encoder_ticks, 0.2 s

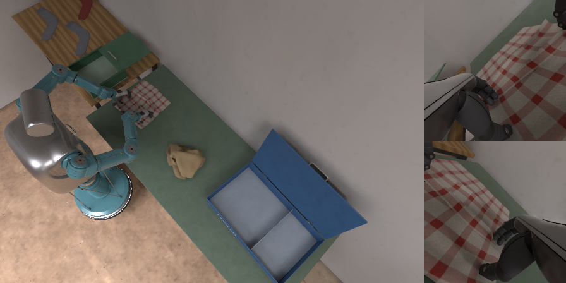R joints 59 11 -80 73 18 -65 71, 566 -29 17, 4 0 -100, 100 1 4, 53, tips 15 16 124, 22 85 125, 5 83 124. L joints 79 36 -111 88 29 -47 88, 560 198 16, 3 0 -100, -100 -1 -3, 53, tips 16 -13 123, 21 -83 125, 4 -79 125. Torso joints 341. Base. Camera 177 -1002 1827, 31 26 -91, 72 -70 4
2721,2177,1141,2875,2253,1312,2857,53,15,16,124,22,85,125,5,83,124,2949,2459,780,3045,2376,1511,3054,53,16,-13,123,21,-83,125,4,-79,125,341,0,0,2048

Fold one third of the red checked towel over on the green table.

2723,2174,1142,2866,2262,1316,2851,76,15,2,123,21,90,124,5,96,124,2954,2457,773,3043,2378,1515,3057,76,16,4,122,21,-89,125,4,-84,125,340,0,0,2048
